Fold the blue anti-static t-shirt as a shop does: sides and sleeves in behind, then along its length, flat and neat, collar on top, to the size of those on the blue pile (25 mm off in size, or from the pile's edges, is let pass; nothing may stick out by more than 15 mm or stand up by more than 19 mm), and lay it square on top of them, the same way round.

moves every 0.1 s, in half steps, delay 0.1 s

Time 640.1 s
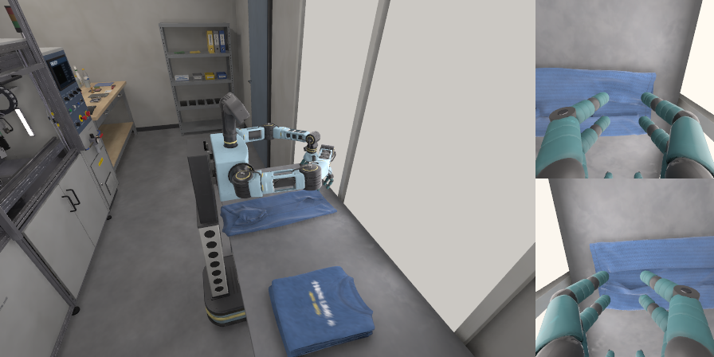C534 R578695532500600500404500472040t519472631i519528631m481528631r481472631e545634463 L566695573500600500596500529041t519529631i519472631m481471631r481528631e501648613

hold
hold
hold
R498502498 L498502500
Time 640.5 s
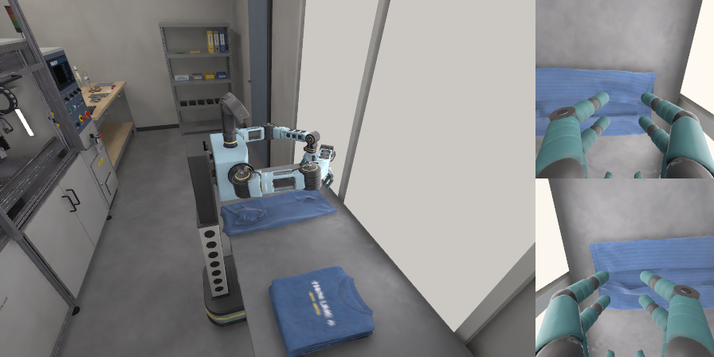C534 R578695532500600500404500472040t519472631i519528631m481528631r481472631e545634463 L566695573500600500596500529041t519529631i519472631m481471631r481528631e501648613

R498512498e500514504 L498512498e502514498
R498528498e500532504 L496528498e502530498
R498544500e500548504 L498546498e502548496
R498556500e500554504 L498556500e502552498
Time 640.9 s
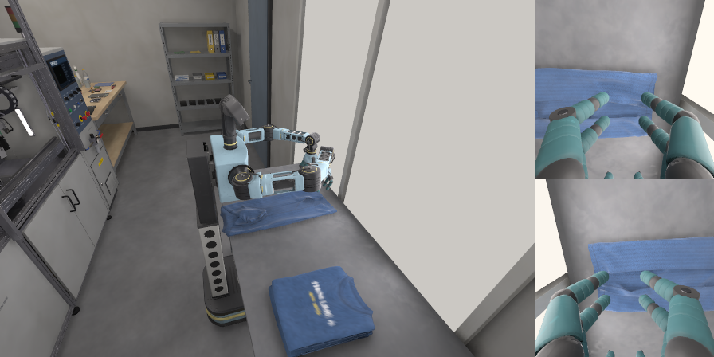C534 R578698532500600500404500472040t519472631i519528631m481528631r481472631e545636463 L565698572500600500596500529041t519529631i519472631m481471631r481528631e501650613

R498560500e500558504 L498560500e502556498
R498558498e500558504 L498556500e502556498
R498554498e500558502 L498554498e502556498
R498554498e500558502 L498554498e502556496
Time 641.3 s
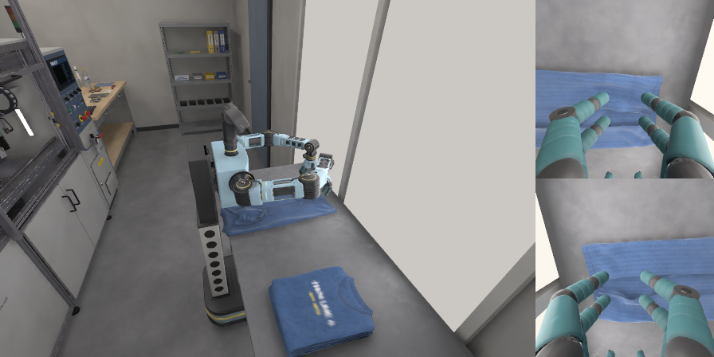C534 R578709532500600500404500472040t519472631i519528631m481528631r481472631e545646463 L566709573500600500596500529041t519529631i519472631m481471631r481528631e501660613

R498548498e500552504 L498548498e502550498
R498538498e500546504 L498538500e502546498
R498522498e498532504 L498522500e502530496
hold
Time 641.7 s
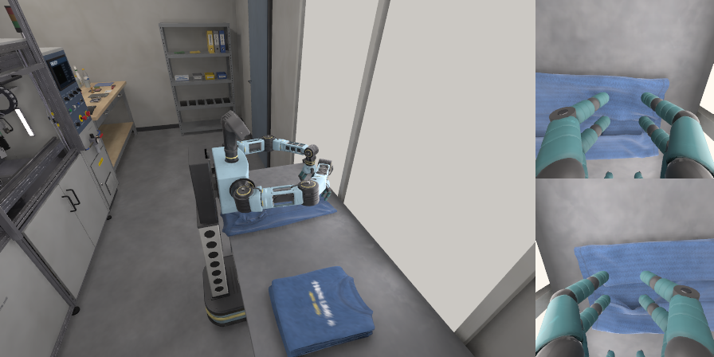C534 R578717532500600500404500472040t519472631i519528631m481528631r481472631e545655463 L566717573500600500596500529041t519529631i519472631m481471631r481528631e501668613

hold
hold
hold
R498500500
B504500500
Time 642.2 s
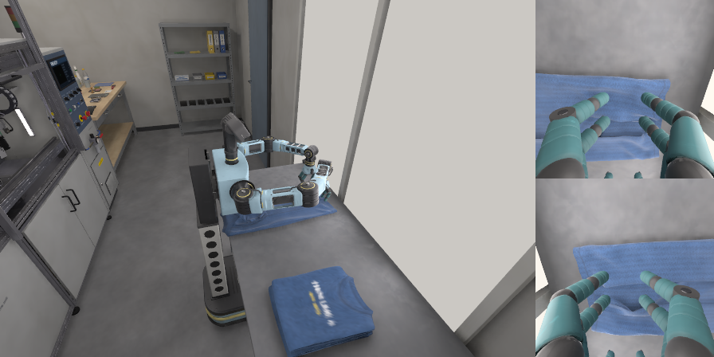C534 R578717532500600500404500472040t519472631i519528631m481528631r481472631e545657463 L566717573500600500596500529041t519529631i519472631m481471631r481528631e501670613

B510500500
B513500500
hold
hold
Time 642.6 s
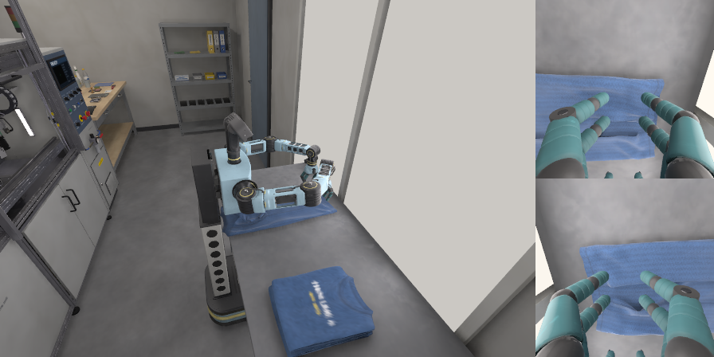C534 R582718533500600500404500472040t519472631i519528631m481528631r481472631e548657464 L570718574500600500596500529041t519529631i519472631m481471631r481528631e504670614

hold
hold
hold
hold
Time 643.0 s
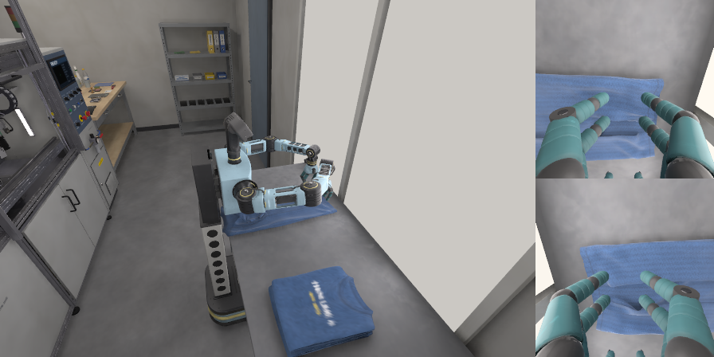C534 R581717533500600500404500472040t519472631i519528631m481528631r481472631e548657463 L569717573500600500596500529041t519529631i519472631m481471631r481528631e504670614

hold
hold
hold
R504500500 L504500498
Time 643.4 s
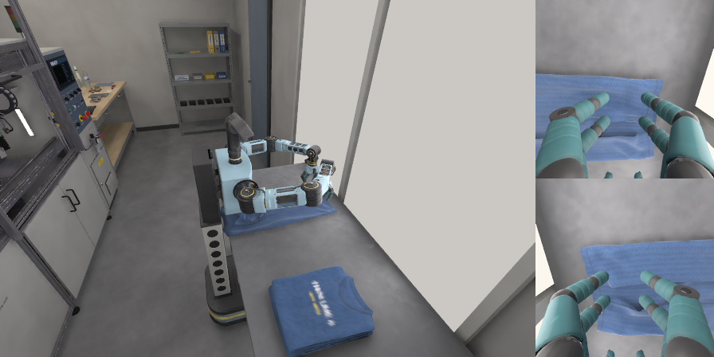C534 R581718533500600500404500472040t519472631i519528631m481528631r481472631e548657464 L569718574500600500596500529041t519529631i519472631m481471631r481528631e504670614

R514504501 L514504499
R522506501 L522508499
R526508501500502502500 L524508499500502502500
R528510501 L526510497
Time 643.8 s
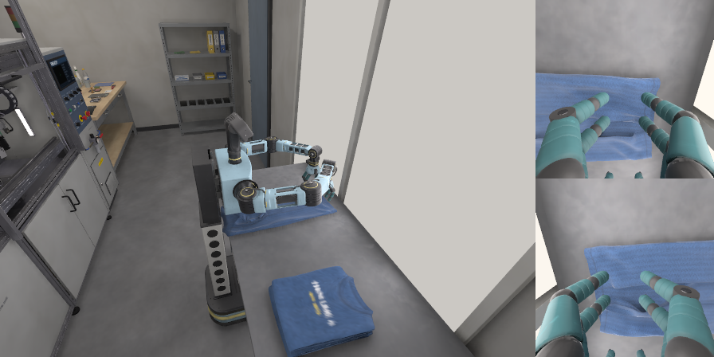C534 R584718533500600500404500472040t519472631i519528631m481528631r481472631e548657465 L572719574499600500596501529041t519529631i519472631m481471631r481528631e506670612

R530512503 L528512499
R530514503498500500500 L528516499500502500500
R530518503498502500500 L528518501
R528520503 L526520501500500500500
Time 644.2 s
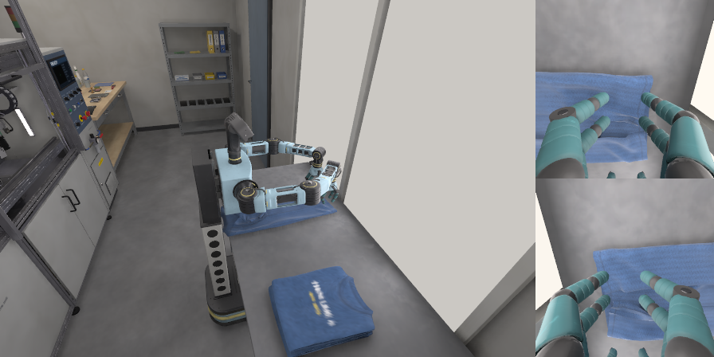C534 R590721534498600499404498472040t519472631i519528631m481528631r481472631e548660470 L577721573498600500596502527041t519529631i519472631m481471631r481528631e509670607

R528522505500502500500 L526522501500500502500
R526526505500500502500 L524526501
R524528505 L524530503500500502500
R522532505500500502500 L520532505
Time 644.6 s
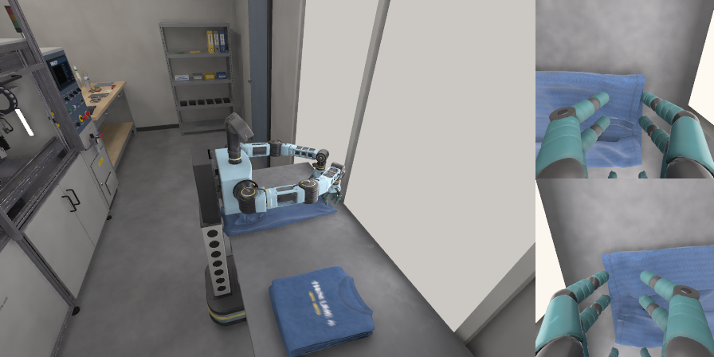C534 R595725535496600499404496473040t519472631i519528631m481528631r481472631e547663476 L582725574496600499596504527041t519529631i519472631m481471631r481528631e511671601

R518534503 L516532503498500502500
R510534502498500500500 L510532502
R504532500498500500500 L504530500
R500530500 L500528500
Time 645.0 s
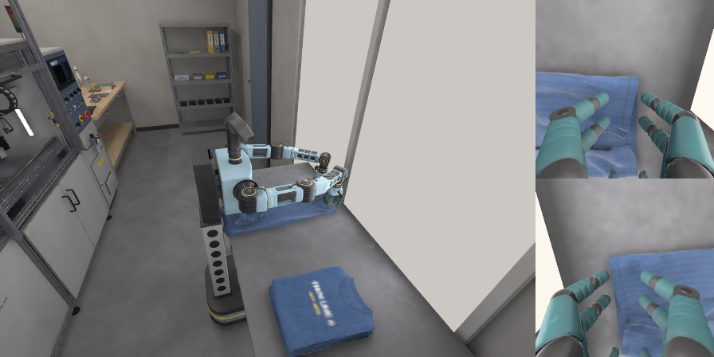C534 R599731535495600499404495473040t519472631i519528631m481528631r481472631e545667484 L585731574495600498596506527041t519529631i519472631m481471631r481528631e514673595

R498528500 L498528500
R498524500 L498526500
R496522498 L496522500
R496514498
